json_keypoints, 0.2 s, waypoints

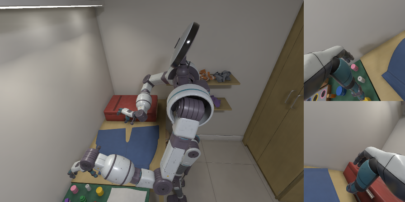R 541 -192 185, 55 -26 -79, 67 -44 61, 80, tips 22 8 154, 30 108 155, 6 108 154. L 654 348 156, 0 0 -100, -100 0 0, 119, tips 21 13 152, 30 -130 154, 6 -130 154. Base. Camera 121 803 1056, 10 -82 -56, -99 -9 -6
{"right": {"points": [474.8, -161.1, 280.4, 507.6, -170.5, 154.9, 574.3, -214.2, 215.6], "thumb": [21.6, 7.6, 153.6], "index": [29.8, 108.1, 154.9], "middle": [5.9, 108.4, 154.4]}, "left": {"points": [653.6, 348.0, 275.8, 584.0, 347.9, 155.8, 723.0, 347.9, 155.7], "thumb": [21.3, 13.5, 151.9], "index": [30.0, -129.6, 153.6], "middle": [5.8, -130.1, 154.5]}, "base": [0.0, 0.0, 0.000]}

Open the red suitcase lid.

{"right": {"points": [472.1, -164.5, 276.0, 509.4, -175.5, 151.8, 572.7, -220.6, 215.5], "thumb": [21.7, 7.3, 153.6], "middle": [5.9, 108.5, 154.5]}, "left": {"points": [654.1, 348.4, 276.2, 584.6, 348.4, 156.2, 723.6, 348.4, 156.1]}}
